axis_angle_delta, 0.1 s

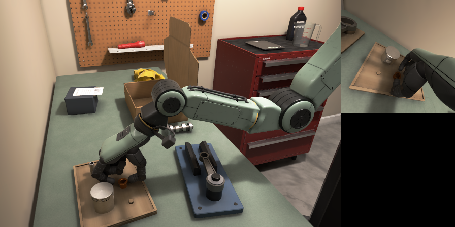R 772 -8 20, 0 0 -100, 99 -11 0, 18, tips 22 30 129, 23 82 131, 8 53 90, -13 48 80. Base. Camera 778 497 490, -23 -85 -47, -97 25 1

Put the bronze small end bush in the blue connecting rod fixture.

position: 0.0 -0.1 -0.2; rotation: -0.76 -0.65 0.00 0.2; gripper: 1.4; thumb: 0.0 0.1 0.0; index: 0.1 -0.5 0.0; middle: 0.0 0.0 0.0; ring: 0.0 0.0 0.0
base: 0.0 0.0 0.0
